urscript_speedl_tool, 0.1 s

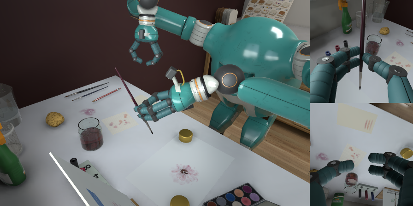R -35 326 784, -5 99 -12, 92 0 -39, 22, tips 0 -20 130, 12 19 130, -12 19 131. L -31 330 478, -90 44 8, 9 0 100, 1, tips 0 10 145, 12 -9 146, -12 -9 146. Base. Camera 536, 1 54 84, 100 -1 0

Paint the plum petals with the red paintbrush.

speedl(in_tool([0.000, 0.000, 0.000, 0.00, 0.00, 0.00]), a=5) # right
rq_move(210) # right
set_thumb([0.000, 0.000, 0.000]) # right
set_index([0.000, 0.000, 0.000]) # right
set_middle([0.000, 0.000, 0.000]) # right
speedl(in_tool([-0.143, -0.077, -0.156, 0.06, -0.35, -0.05]), a=5) # left
rq_move(255) # left
set_thumb([0.000, 0.000, 0.000]) # left
set_index([0.000, 0.000, 0.000]) # left
set_middle([0.000, 0.000, 0.000]) # left
set_base([0.000, 0.000, 0.00])
